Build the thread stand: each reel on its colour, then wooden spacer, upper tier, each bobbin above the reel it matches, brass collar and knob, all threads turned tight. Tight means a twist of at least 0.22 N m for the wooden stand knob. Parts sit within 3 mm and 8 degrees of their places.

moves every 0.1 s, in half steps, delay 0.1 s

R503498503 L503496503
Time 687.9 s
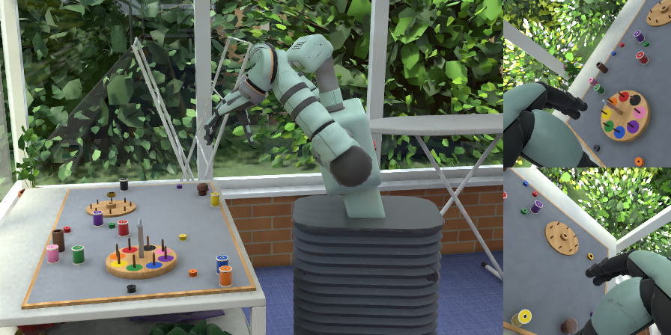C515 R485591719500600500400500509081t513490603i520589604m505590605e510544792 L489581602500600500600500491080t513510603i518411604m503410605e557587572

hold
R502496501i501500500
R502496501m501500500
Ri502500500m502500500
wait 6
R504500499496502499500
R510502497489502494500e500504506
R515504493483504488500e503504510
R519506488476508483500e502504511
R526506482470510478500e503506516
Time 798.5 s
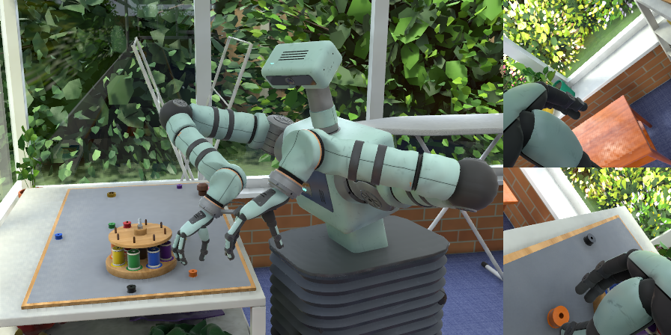C515 R467651589500600500409500458032t512517605i520561606m506562606e450576655 L505611510500600500591500542080t513510603i518411604m503410605e599578506

R500530500t500504500i500495500m500496500
R501524503t500507500i500493500m500494500
R501516504i500493500m500494500
R501506503t500506500i500493500m500494500
Rt500505500i500493500m500494500
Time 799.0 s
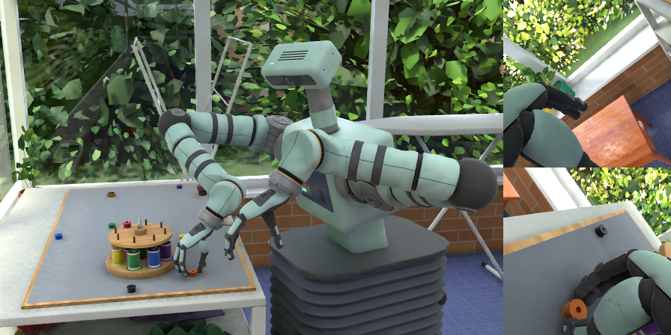C515 R467658589500600500409500458021t512523605i520555606m506557606e450581654 L505611510500600500591500542080t513510603i518411604m503410605e599578506

R501498503t500506499i500493499m500494499
Rt501501499i500498499m500494499
Rt501504499i499496499m500498499
Rt501509498i499494499m499498499
R501496503t501512497i499493498m499497498
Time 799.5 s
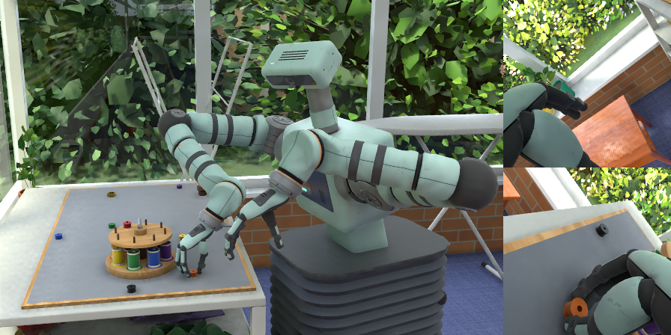C515 R467658589500600500409500458015t512524605i521551606m506551606e450581654 L505611510500600500591500542080t513510603i518411604m503410605e599578506

R501484503t501513497
R499466502t501510498
R497440503t502510497m500497499
R491420507501500498500
R480410510
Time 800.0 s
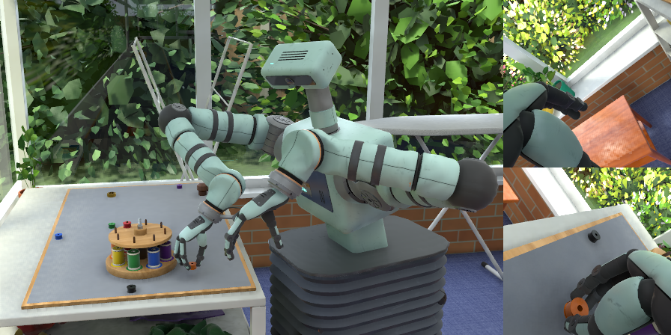C515 R466651589500600500409500458014t512525605i521551606m505551605e450576656 L505611510500600500591500542080t513510603i518411604m503410605e599578506

R467408514
R453414517
R442424519
R432436524
R422448527
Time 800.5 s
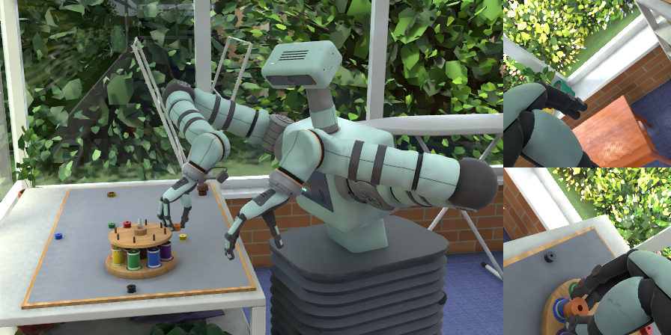C515 R455628592501600500409501458014t512525604i521551606m505551605e451564670 L505611510500600500591500542080t513510603i518411604m503410605e599578506

R417462529t502512497i498492497
R412478532m500496498
R409494533t502513496i498491497m500495498
R412510532
R422530527
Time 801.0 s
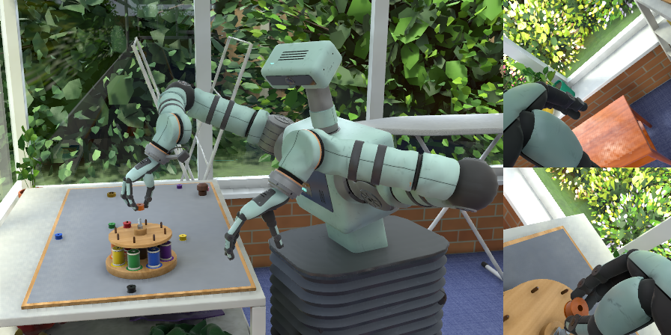C515 R432620600501600500409501458013t512525605i521551606m505551605e449567685 L505611510500600500591500542080t513510603i518411604m503410605e599578506

R437544522
R463542514
R487532508
R499516504t502511497i498492498m500497499
Rt502509498i498493498
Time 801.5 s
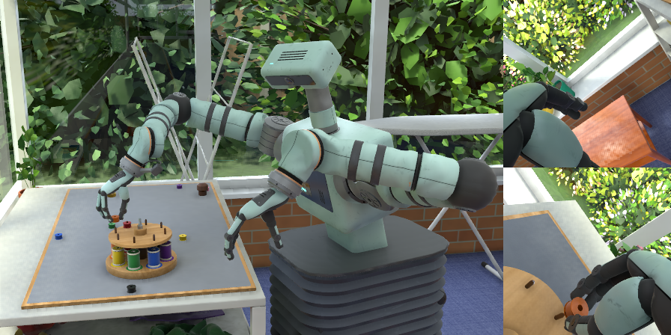C515 R417630605501600500409501458013t512525604i521551606m505551605e447575689 L505611510500600500591500542080t513510603i518411604m503410605e599578506

hold
Rt502510498
R501498503
R501500503
R502504501
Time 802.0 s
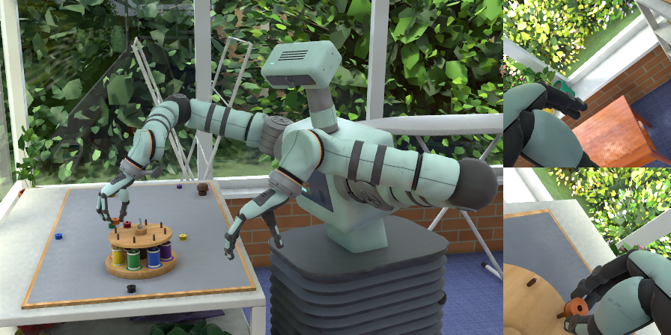C515 R417631605501600500409501458014t512525605i520551606m506551605e447576689 L505611510500600500591500542080t513510603i518411604m503410605e599578506

R502510501500498500500
R501512503
R501514503
R501514503
R501512503
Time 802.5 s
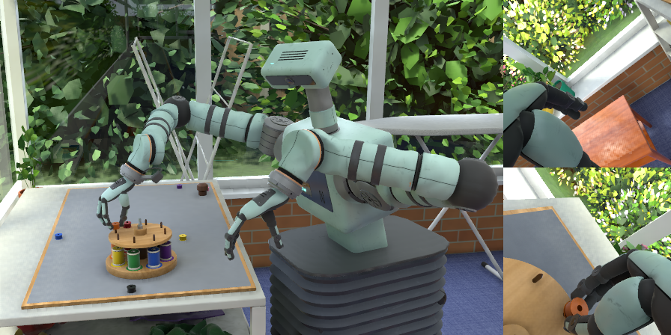C515 R417635605501600500409501458014t512525605i520551606m506551605e446578689 L505611510500600500591500542080t513510603i518411604m503410605e599578506

R501510504
R501506504
hold
hold
hold
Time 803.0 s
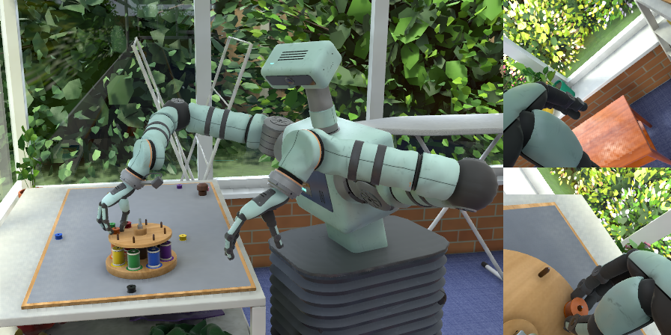C515 R417637605501600500409501458014t512525605i520551606m506551605e446579689 L505611510500600500591500542080t513510603i518411604m503410605e599578506

R501496503t501505499i499496499m500499500
R501494503t500499500i500499500m500499500
Ri500501500m500501500
Rt500499500i500502500m500502500
Rt500498500i500503500m500503500
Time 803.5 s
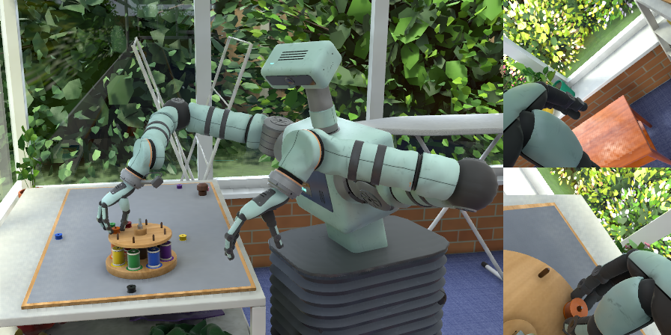C515 R417637605501600500409501458016t512523605i521552606m506552605e446579689 L505611510500600500591500542080t513510603i518411604m503410605e599578506

R501494503t500497500i500503500m500503500
R501484503500502500500t501493499i500509499m500507499
R495474509t501496499i499507499
R468476529500506500500m500505500
R441486551500510500500i500501500
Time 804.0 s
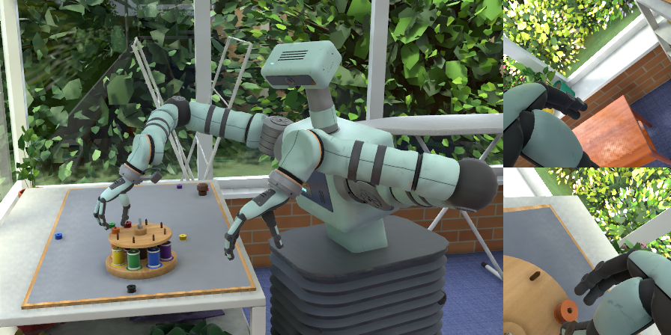C515 R415634606501600500409501459029t512518604i520560605m506559605e446578689 L505611510500600500591500542080t513510603i518411604m503410605e599578506

R428500563500512500500
R425508566499512502500t500499500i500501500m500502500e503510527
R425512566499510502500e504510525
R425516566500510500500
R425520566499510502500
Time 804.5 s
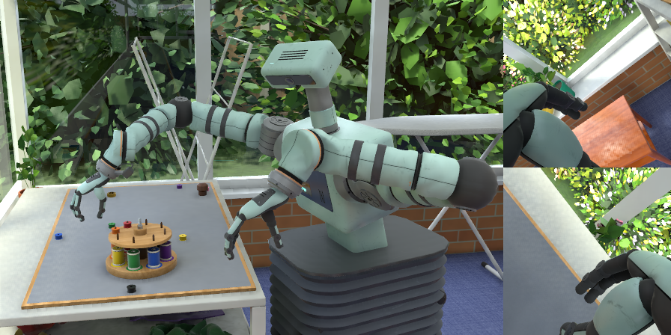C515 R395636623501600500405501469032t512517604i520561605m506562605e448579698 L505611510500600500591500542080t513510603i518411604m503410605e599578506

R427522565499510502500
R427524565499510502500
R428526563499510502500
R432530558499510502500
R439532552501510503500
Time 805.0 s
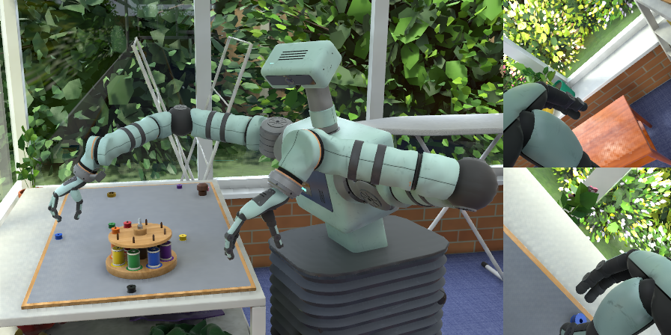C515 R374643641501600499402500478032t512517604i520562605m506562605e447586701 L505611510500600500591500542080t513510603i518411604m503410605e599578506

R457530537502508501500
R478524520500506500500
R493512508
hold
hold
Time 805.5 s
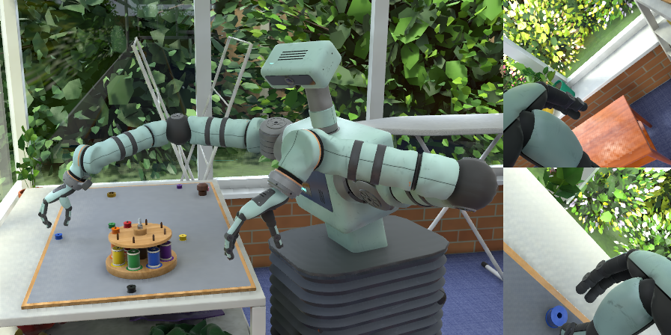C515 R365650648501600500401501483032t512517604i520562605m506562605e446592698 L505611510500600500591500542080t513510603i518411604m503410605e599578506

hold
R502496501
hold
R502502501
R504512499
R504522499501500503500
R502528501
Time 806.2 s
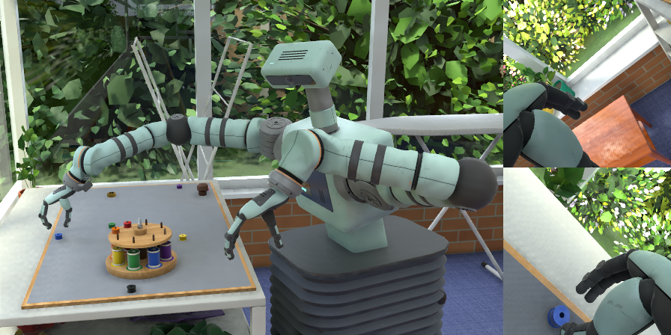C515 R366651648500600500401500483032t512517604i520562605m506562605e446593698 L505611510500600500591500542080t513510603i518411604m503410605e599578506

R502528501t500505500i500495500m500495500
R502520501e498508487
R502510501i500495500m500495500
Rt500504500i500495500m500495500
Ri500495500m500495500
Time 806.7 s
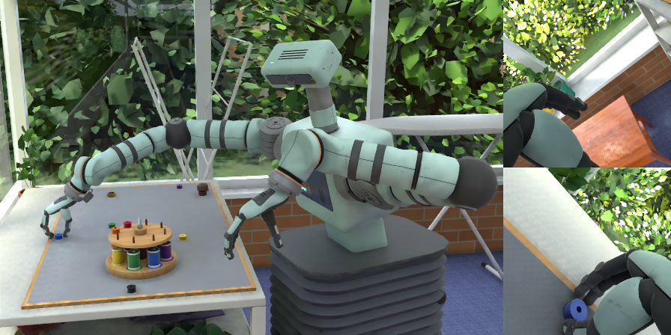C515 R365658648499600500401499483025t512521604i520558605m506558605e446595696 L505610510500600500591500542080t513510603i518411604m503410605e599578506

Rt500503500i500494500m500495500
Rt500503500i500494500m500495500
Rt500499500i500498500m500495500
R504498501t500501500i500498500m500499500
R504490501t501506499i499497499m500499499
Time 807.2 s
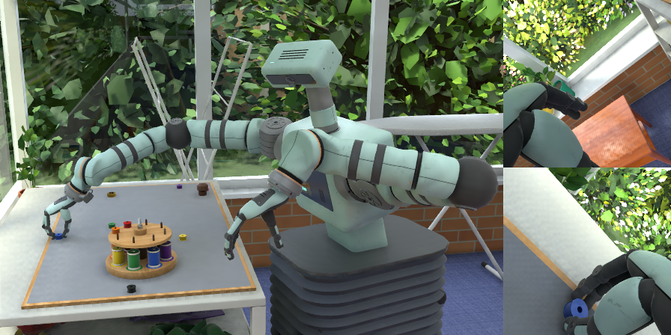C515 R365658648499600500401499483016t512523605i520551606m506551606e446595696 L505611510500600500591500542080t513510603i518411604m503410605e599578506

R504474499t501511497i499495498m499498498
R516454491t501509498i499496499
R538434478t501509498i499495499m500496499
R555428465i499494498m500496499
R567432456t501509498m500495499
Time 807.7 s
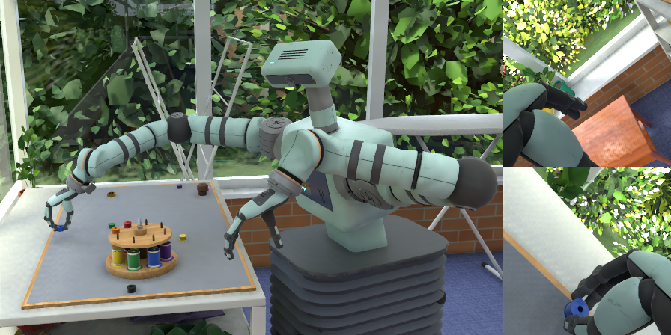C515 R369649645499600500401499483014t513525604i520551606m505551605e447590699 L505611510500600500591500542080t513510603i518411604m503410605e599578506

R573440450499500497500t501510497i499493497m500495498
R579448448t501512497i499494498
R581452446e502466488
R581456446e502462482
R582458445t501511497e500472477
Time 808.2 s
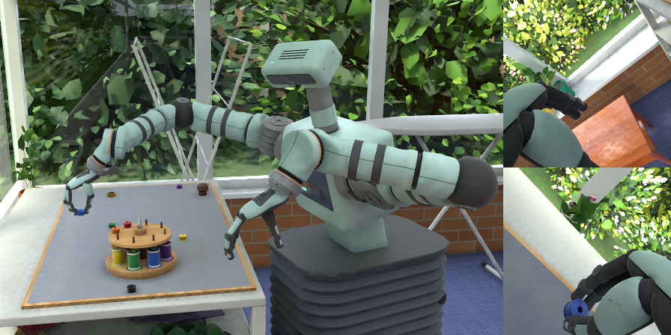C515 R389634631499600500401499483013t513525604i520550605m506551605e448579701 L505611510500600500591500542080t513510603i518411604m503410605e599578506

R584462443e498476470
R585466441e498472459
R585470441e498472452
R587474442e499472451
R586480444
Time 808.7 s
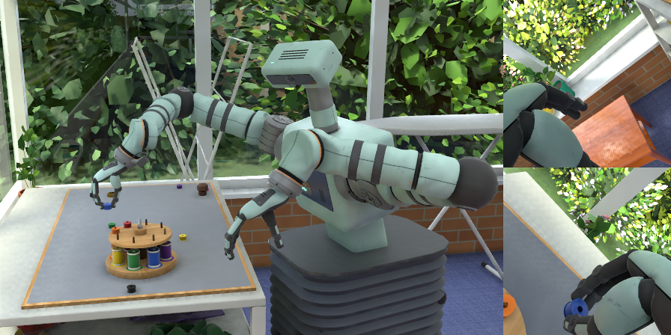C515 R412625615499600500401499483013t513525604i520551606m506551605e449571693 L505611510500600500591500542080t513510603i518411604m503410605e599578506

R587486442
R587492442
R582506445
R576526449
R558538464
